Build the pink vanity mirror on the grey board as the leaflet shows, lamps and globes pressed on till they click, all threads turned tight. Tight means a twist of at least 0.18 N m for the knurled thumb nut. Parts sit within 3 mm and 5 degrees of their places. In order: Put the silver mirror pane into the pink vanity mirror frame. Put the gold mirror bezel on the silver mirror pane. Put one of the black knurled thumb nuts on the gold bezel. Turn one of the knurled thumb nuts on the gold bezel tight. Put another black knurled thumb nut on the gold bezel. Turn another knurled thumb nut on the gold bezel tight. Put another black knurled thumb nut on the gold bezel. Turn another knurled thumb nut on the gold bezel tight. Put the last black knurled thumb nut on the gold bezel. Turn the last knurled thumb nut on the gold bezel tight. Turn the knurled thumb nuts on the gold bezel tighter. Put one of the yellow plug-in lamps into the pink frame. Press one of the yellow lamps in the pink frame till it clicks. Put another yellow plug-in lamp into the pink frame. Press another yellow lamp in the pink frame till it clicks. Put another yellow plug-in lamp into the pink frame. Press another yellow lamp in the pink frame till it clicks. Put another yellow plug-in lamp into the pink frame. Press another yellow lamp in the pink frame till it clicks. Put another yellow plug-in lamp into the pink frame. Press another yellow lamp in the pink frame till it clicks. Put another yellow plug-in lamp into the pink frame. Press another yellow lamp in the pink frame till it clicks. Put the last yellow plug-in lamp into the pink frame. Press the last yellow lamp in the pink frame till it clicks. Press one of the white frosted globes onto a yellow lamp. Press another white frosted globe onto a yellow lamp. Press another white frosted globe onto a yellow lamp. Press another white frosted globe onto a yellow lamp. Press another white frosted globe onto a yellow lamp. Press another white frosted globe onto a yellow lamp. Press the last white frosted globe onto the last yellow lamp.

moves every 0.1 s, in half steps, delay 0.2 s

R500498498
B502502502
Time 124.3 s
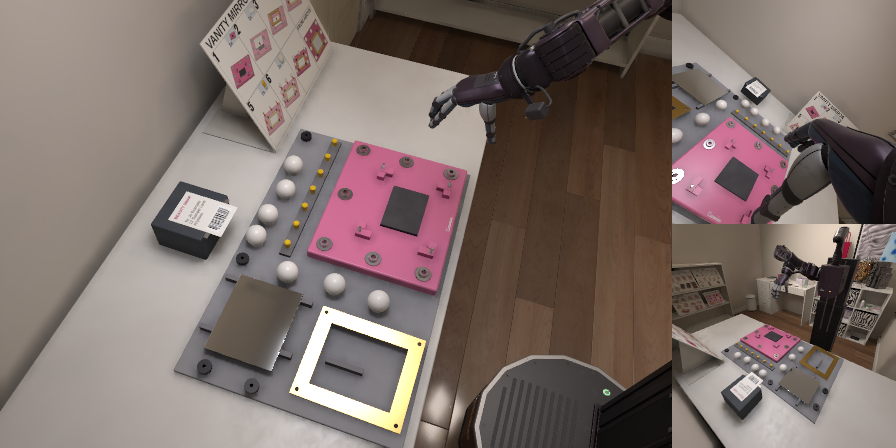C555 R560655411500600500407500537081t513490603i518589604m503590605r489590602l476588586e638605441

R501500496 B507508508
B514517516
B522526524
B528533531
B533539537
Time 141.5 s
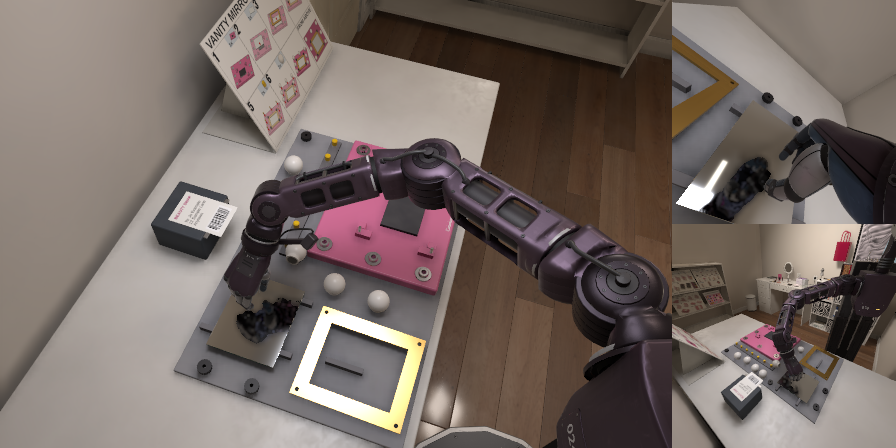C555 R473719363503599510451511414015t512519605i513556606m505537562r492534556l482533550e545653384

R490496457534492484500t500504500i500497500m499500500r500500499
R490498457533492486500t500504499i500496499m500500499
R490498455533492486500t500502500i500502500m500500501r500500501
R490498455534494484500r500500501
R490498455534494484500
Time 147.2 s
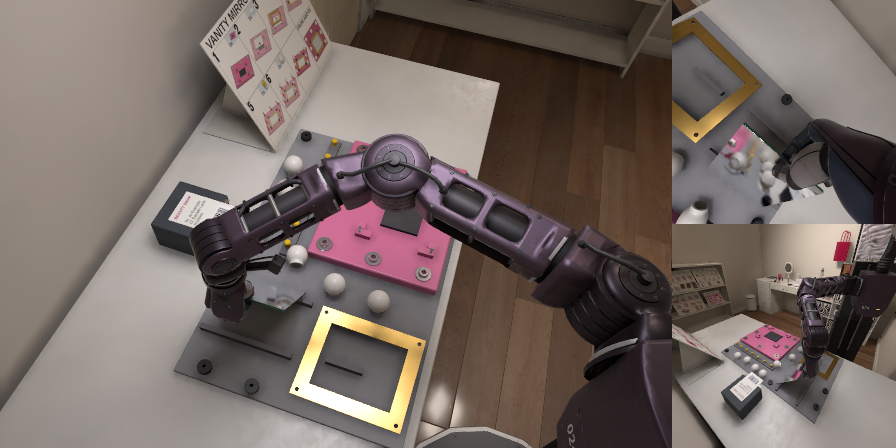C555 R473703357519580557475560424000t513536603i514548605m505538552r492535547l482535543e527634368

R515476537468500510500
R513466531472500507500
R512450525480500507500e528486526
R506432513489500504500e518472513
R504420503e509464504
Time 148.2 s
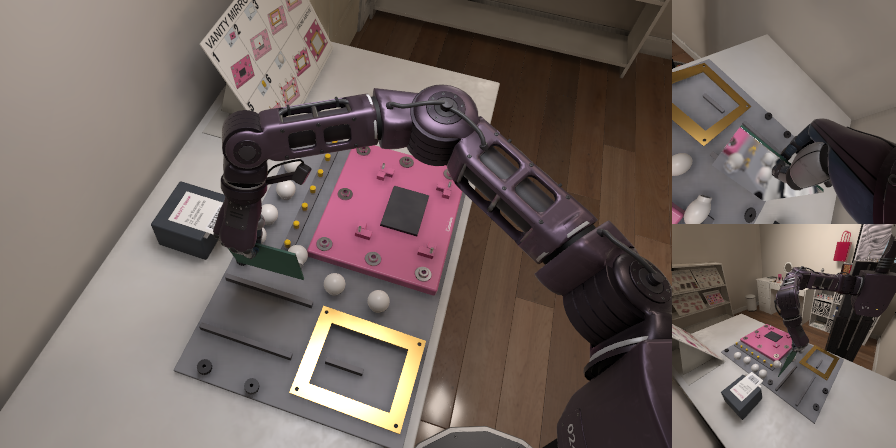C555 R476679367510595529470531410000t513535603i514548605m505538552r491536547l481535543e542626382

hold
hold
R503488496e500490500
R503472496e502474502
R503456496e502460502
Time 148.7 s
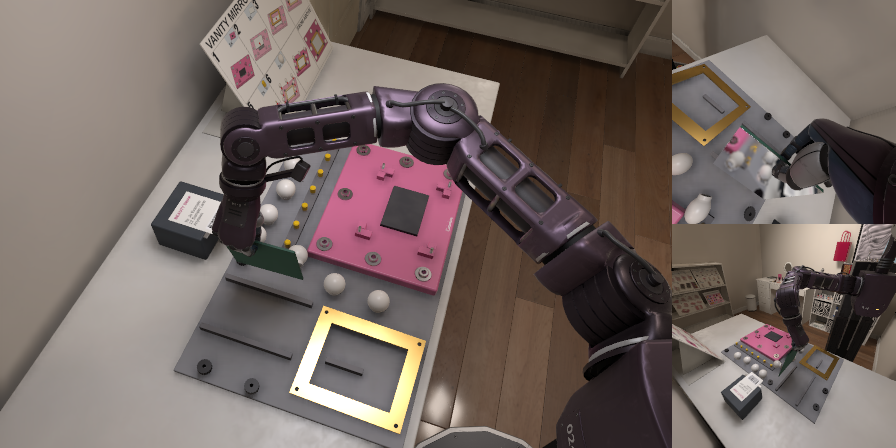C555 R476678368510595529470531410000t513535603i514548605m505538552r491536547l481535543e542625382

R504446499e502452500
R502446498e500456500
R502450498e500458500
R502458498e500460500
R502462498e500462500
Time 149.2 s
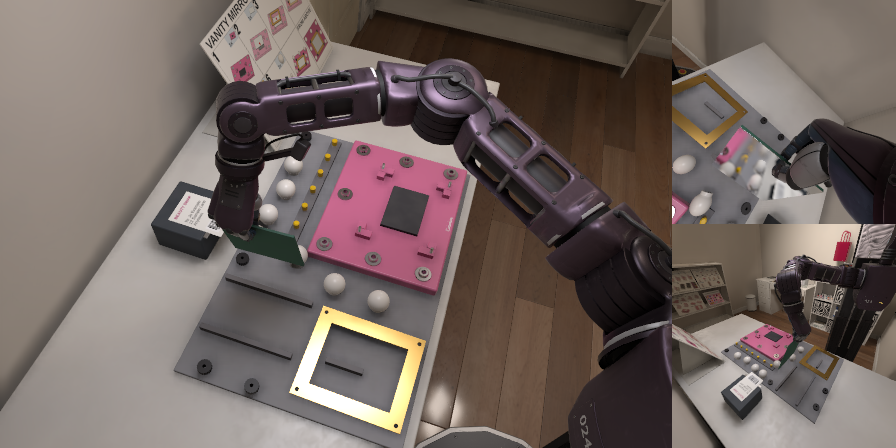C555 R476666367510595529470531410000t513535603i514548605m505538552r491536547l481535543e542615382

R503470496e500468502
R503486496e502482502
Re500492500
hold
R500496498
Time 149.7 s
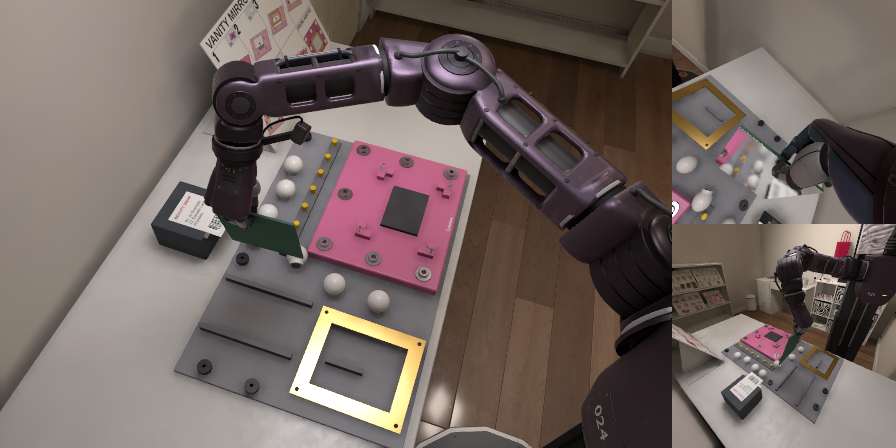C555 R477660367510595529470531410000t513535603i514548605m505538552r491536547l481535543e542607382

hold
B500499499
B499493495
B497484487
B495475478
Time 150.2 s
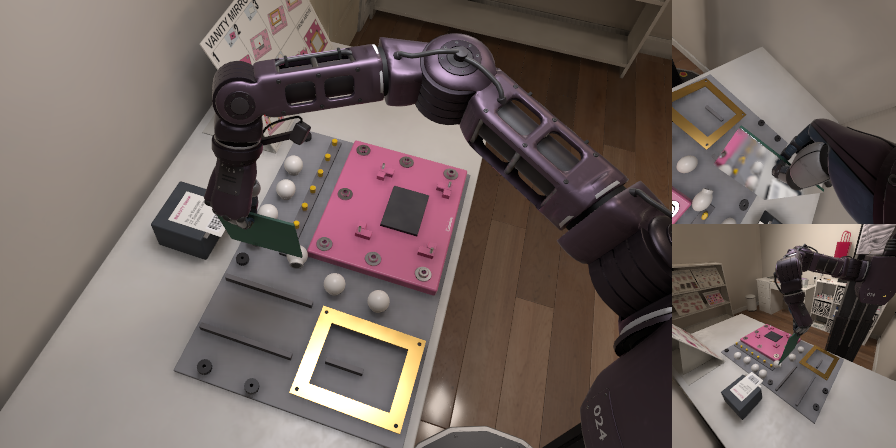C555 R476659368510595529470531410000t513535603i514548605m505538552r491536547l481535543e542606382

B493466471
B491458465
B489452459
B488448456
B488446454
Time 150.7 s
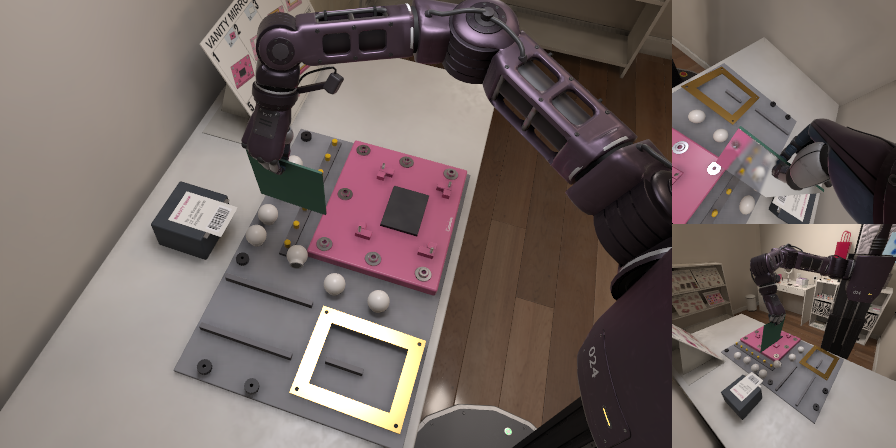C555 R489660398513595528461531413000t513535603i514548605m505538552r491536547l481535543e553606403

B488446454
B489447455
B490451458
B491456462
B492462468
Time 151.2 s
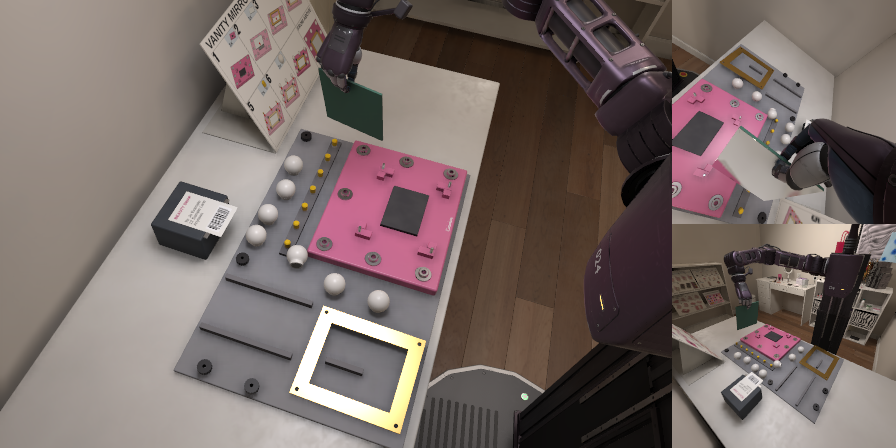C555 R516660446518595525447531421000t513535603i514548605m505538552r491536547l481535543e581606439

B494471476
B495479482
B498490491
hold
hold
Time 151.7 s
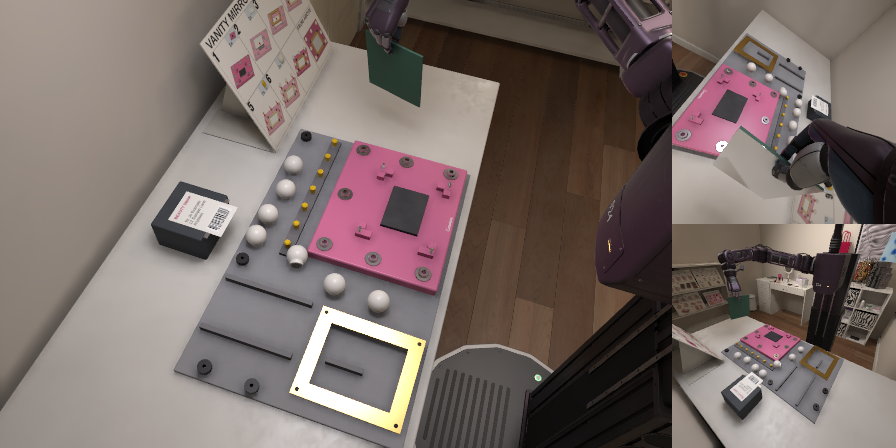C555 R536660471520595523439531427000t513535603i514548605m505538552r491536547l481535543e601606460

hold
Rt502508498
hold
hold
hold
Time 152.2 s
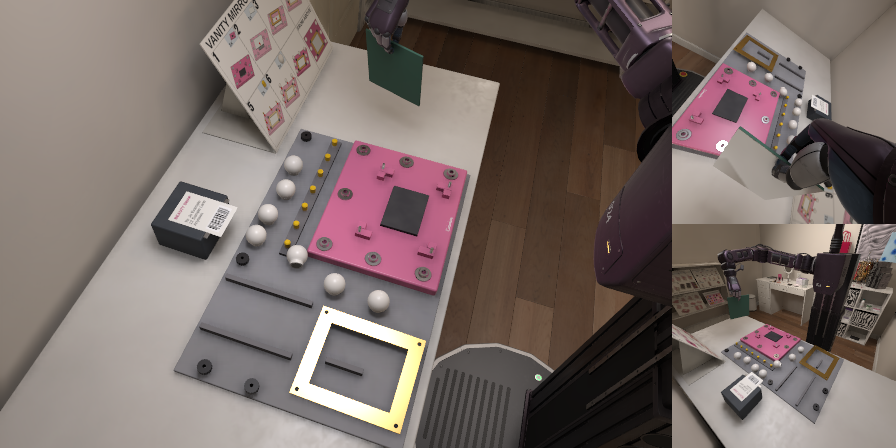C555 R535659471520595524439531427000t513535604i514548605m505538552r491536547l481535543e602606461

R501500492
R508508477500496500500
R518520457498490500500
R529532430498484502500
R535542411496480501500
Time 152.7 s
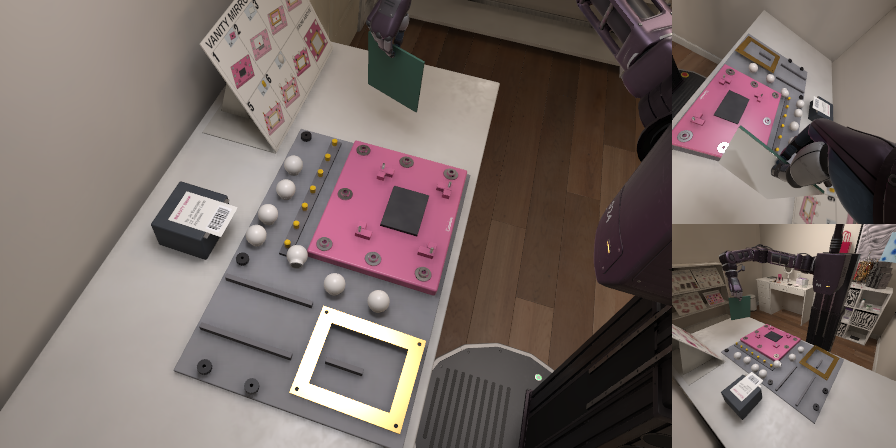C555 R536661468520595524441531426000t514535604i514548605m505538552r491536547l481535543e603607461

R538546403496480501500
R536548403496480501500e521510506
R536548403494478501500
R536544407494478501500
R531538422496482501500
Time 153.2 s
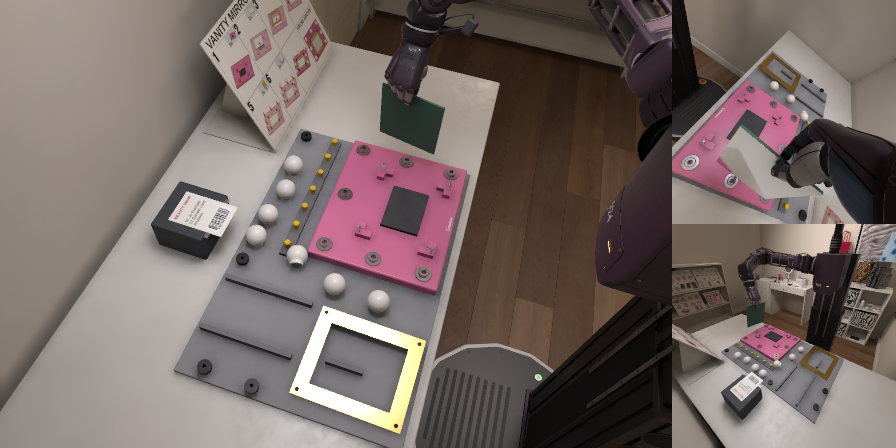C555 R545673446514596524455528415000t514535604i514548605m505538552r491536547l481535543e610610464

R523526443496488499500
R512514470
R504504489
hold
hold
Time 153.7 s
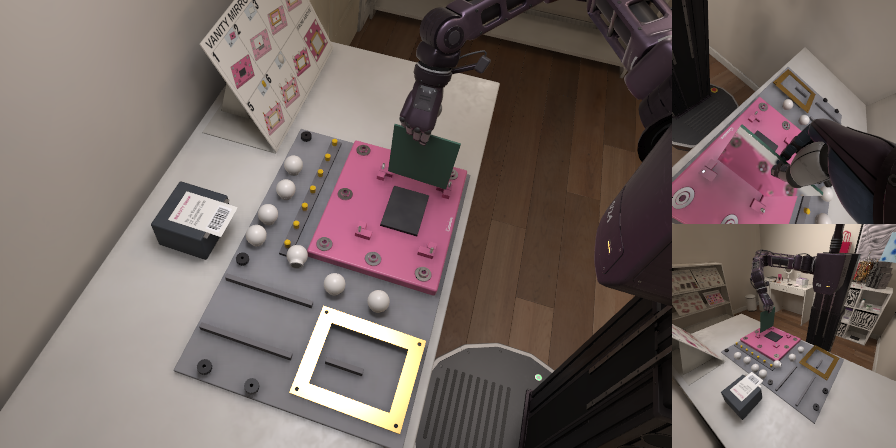C555 R551680431511597523465526410000t514535604i514548605m505538552r491536547l481535543e610613464

R500508502500496500500
R497520506500494498500
R497522506500494498500
R497520504498496498500
R498518502500498498500
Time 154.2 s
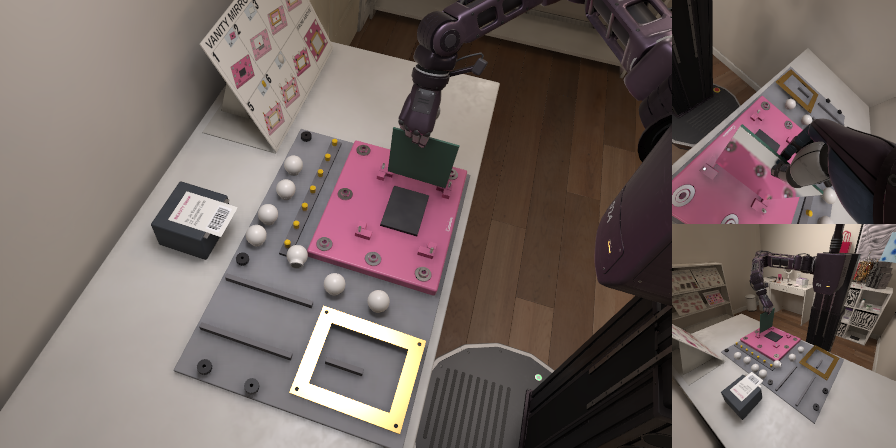C555 R550683432512597523468526409000t514535604i514548605m505538552r491536547l481535543e610614464

R500516500
R500514498
R500512498
R500508498
hold
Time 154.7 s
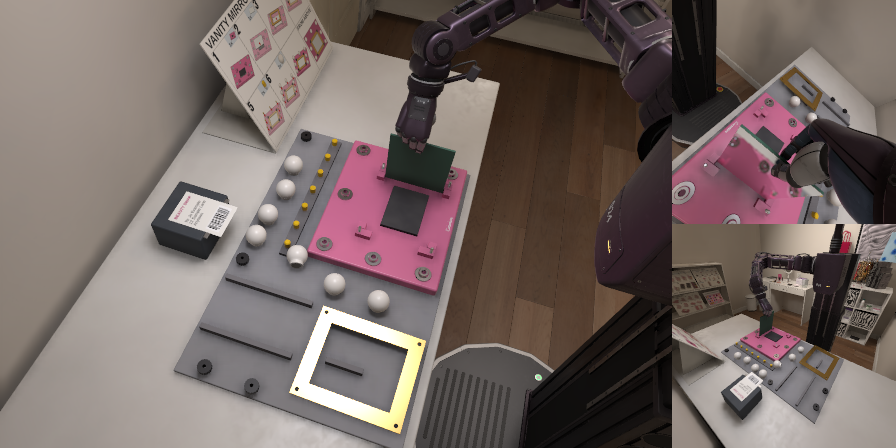C555 R550688433512596523469526408000t514535604i514548605m505538552r491536547l481535543e608616463

hold
Rt500508497i500494498
R501498494
R497502483506500499500e485490495
R491508470513500496500
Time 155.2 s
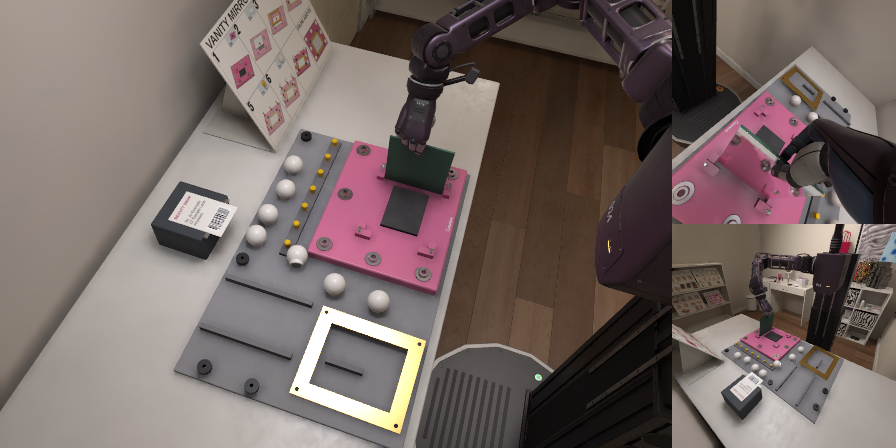C555 R550689433512596523469526408000t513535604i513548605m505538552r491536547l481535543e607616463

R487510459520500493500
R486514453522500492500
R488518455526500491500
R489522459530500489500
R490524464534500490500e428508460
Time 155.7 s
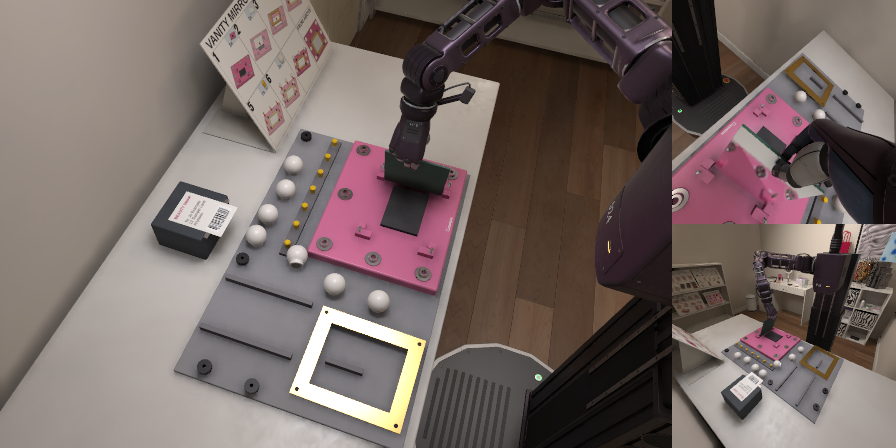C555 R547692424517591537471541413000t513536604i513548605m505538552r491536547l481535543e597613460

R490528466534500490500
R490530468532500492500
R491530470530500491500
R494526477524500492500
R496516479517500495500
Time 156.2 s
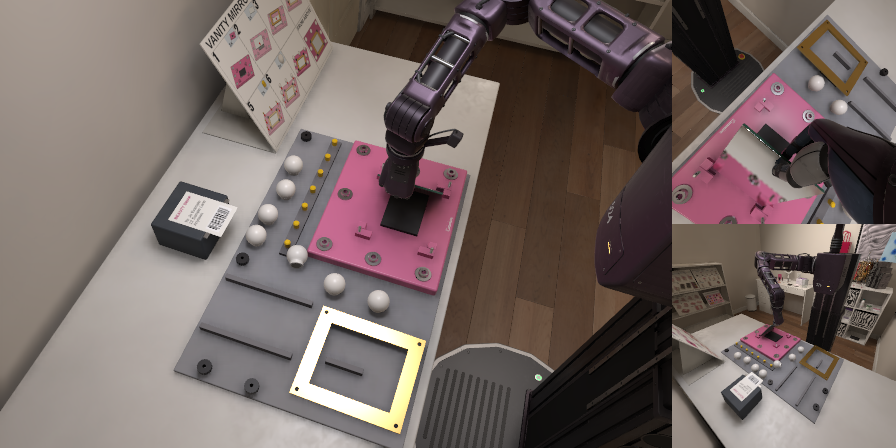C555 R544698416525575562476567429000t513536604i513549605m505538552r491536547l481535543e577614448

R498506487511500498500
R501502494
hold
hold
Rt501505498i501495498
Rt500502499i500498499
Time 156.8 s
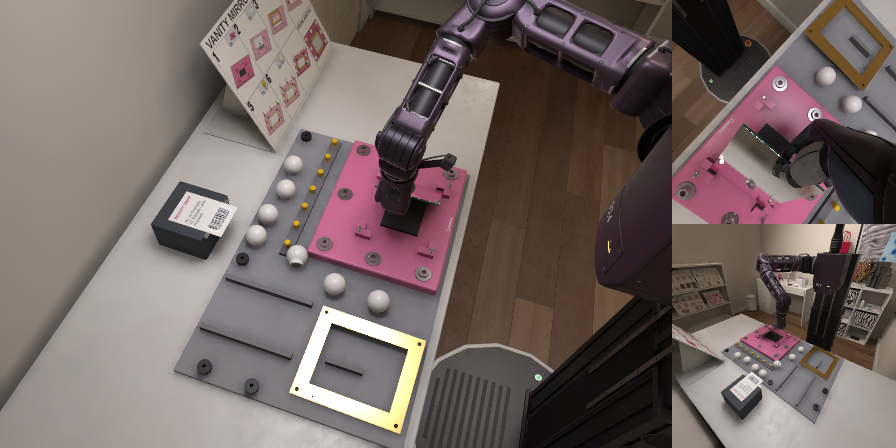C555 R544701413528566570478575437000t513536604i513549605m505538552r491536547l481535543e569617440

Rt500499500i500501500
Rt500497500i500503500
Rt500495500i499505500
Rt500489500i499508500m500499504r500499503l500499503
Ri500507500
Rt500493501i500505500m500499507r500498506l501499505
R501500496m500500503r500499503l501499502
R499512492m500500505l500500501
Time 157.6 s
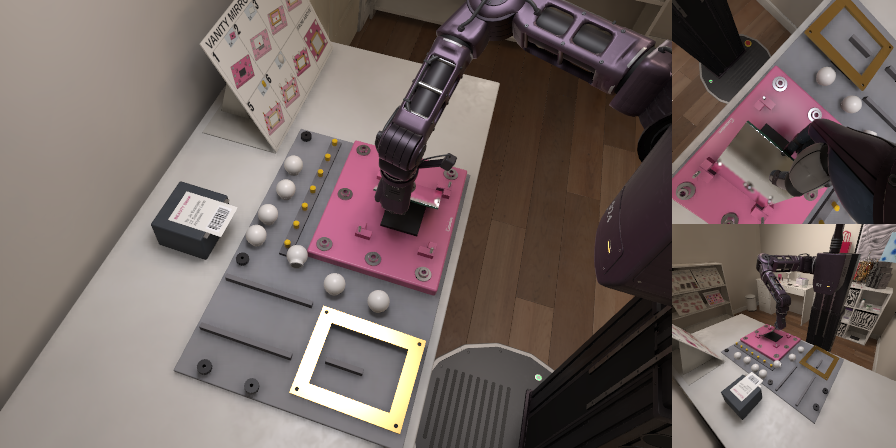C555 R544701413527566570478575437008t513527604i512558605m505537555r491535549l481534545e569617440

R497526485r500500502l500500501
R495534481i500498500m500500502l500500502
R496534479m500500502
R495536481i500497500r500500502
R497536483i500497499l501500501
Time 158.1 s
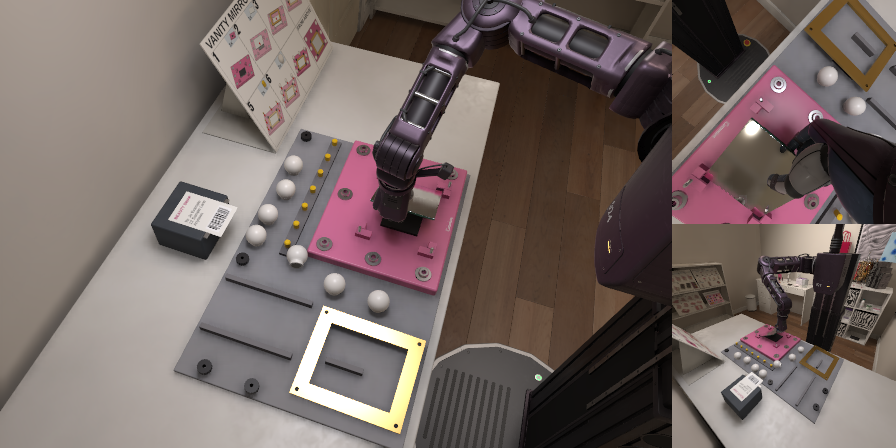C555 R543706411528566570478575437012t513524605i513561605m506537561r491534553l482533548e567620438

R498534487i500497499
R498530489i500498500e492518486
R499528492l500500501e494514489
R499524492
R498522487
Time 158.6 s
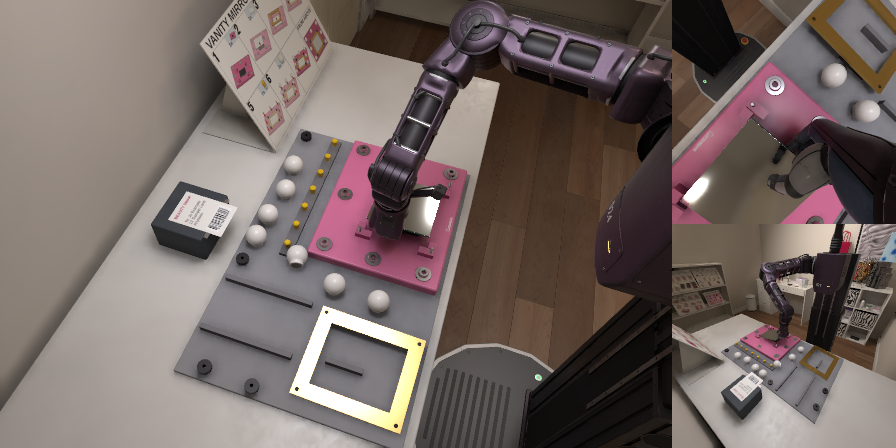C555 R542715408528566570478575437011t513524605i513558605m506537562r491534555l482533549e564627434

R497516483
R494508477
R491502470
R492500468
R491498470
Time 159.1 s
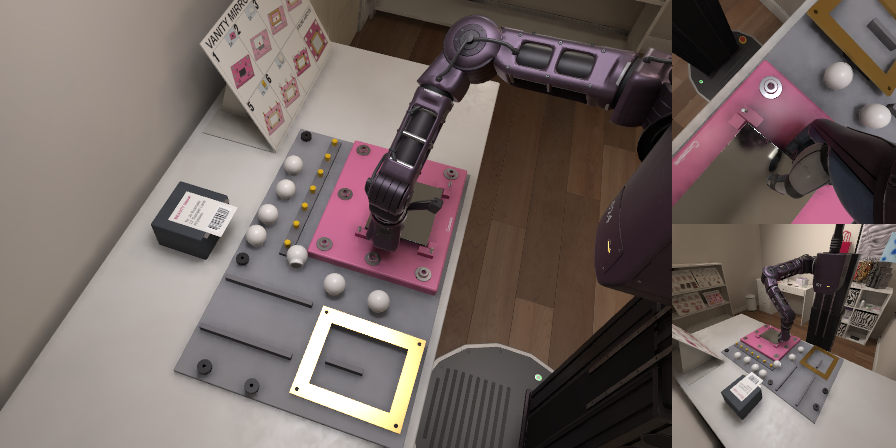C555 R541720404528566570478575437011t513524605i513558606m506537562r491534555l482533550e562631430

R495498481i500498500
hold
R502500498
hold
R502496498
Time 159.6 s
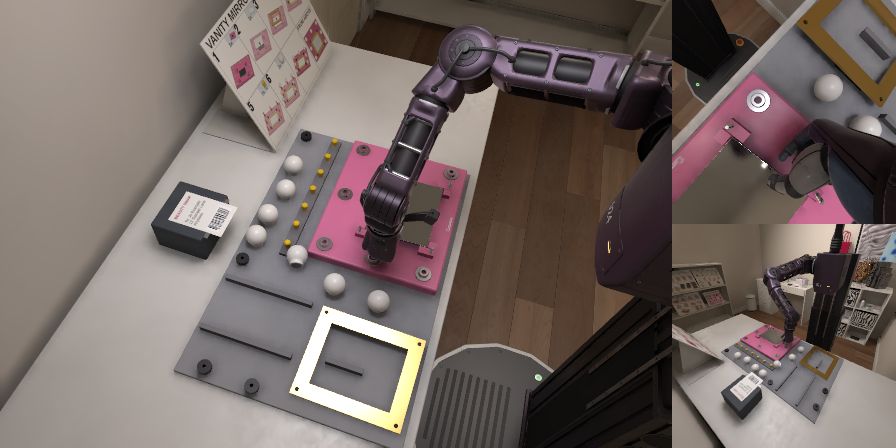C555 R539720399528566570478575437010t513524605i513556606m506537562r491534555l482533550e560632426

R500484498
R500468498
R500448498
R500436498e502454513
R500442498e501456508
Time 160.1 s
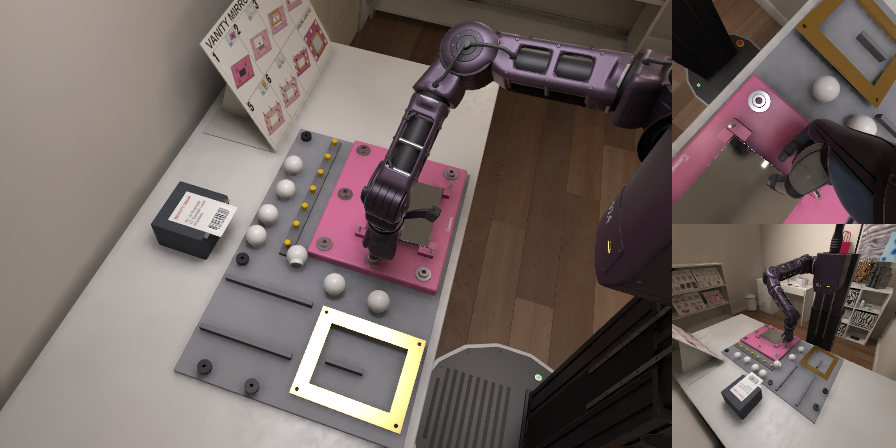C555 R539717399528566570478575437010t513524605i513555606m506537563r491534555l482533550e560630427

R502460498
R502478498
hold
hold
hold
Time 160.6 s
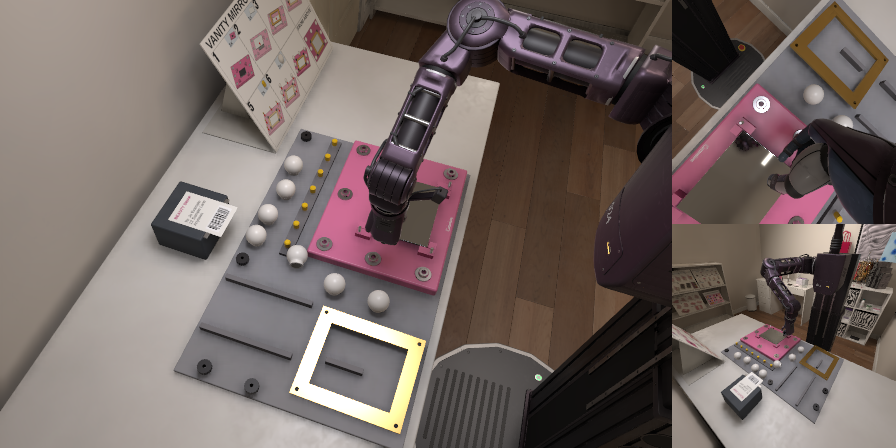C555 R539705399527567569478575437010t513524605i513555606m506537563r491534555l482533550e561621430

R501500496
hold
R501500496
R501500496
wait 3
Rt500496500i500505501m499500503
Rt500486502i500516502m499504519
Rt500474501i502525501m498523537
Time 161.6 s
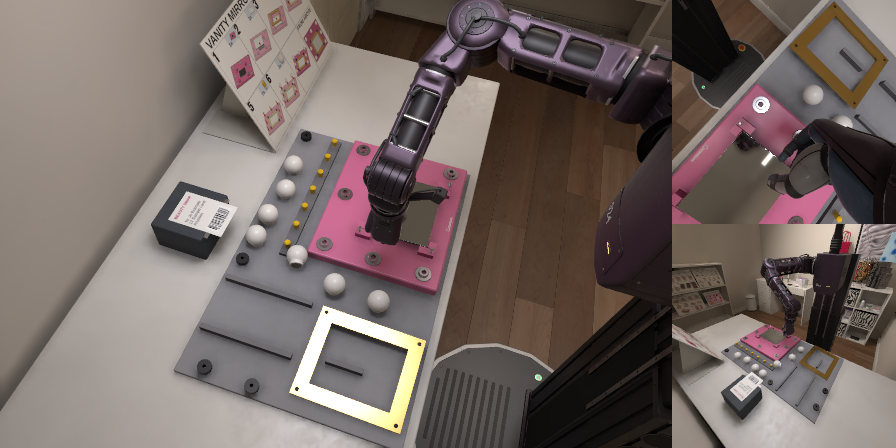C555 R539705399528566570478575437010t513524605i513556606m506537563r491534555l482533550e561621429

Rt500471498i505526498m498543538
Rt500478496i505519496m499544524
Ri505510497m502532506
Rm502517500
Ri502504499m502508499
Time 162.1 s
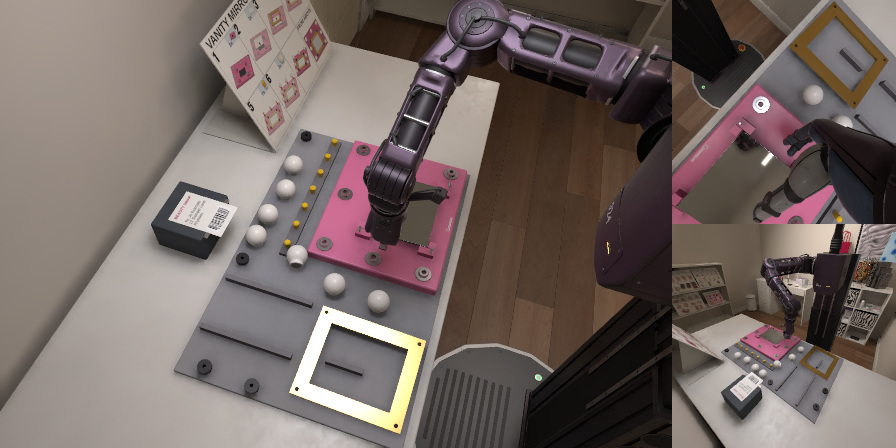C555 R539705399528566570478575437077t513492604i517585606m503578606r491534555l482533550e561621429

hold
hold
hold
hold
R496502479493500503500t500504501i500498501m500497500
R491504460485500505500t500518502i500488501m500488500
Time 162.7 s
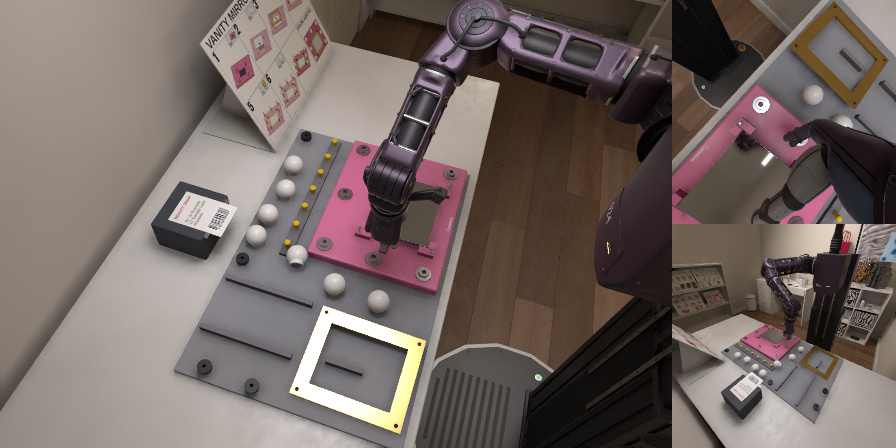C555 R539705399528566570478575437081t512489603i520589604m505590605r491534555l482533550e561621429

R485506438478500508500m500487500
R482510423472498511500t500514501i500489500m500488500
R480512413467498514500t500510499i500490499m500488500e493522484
R478510410467500514500t500506500i500489500m500488500
R478510412467500514500t500508500i500489500m500489500
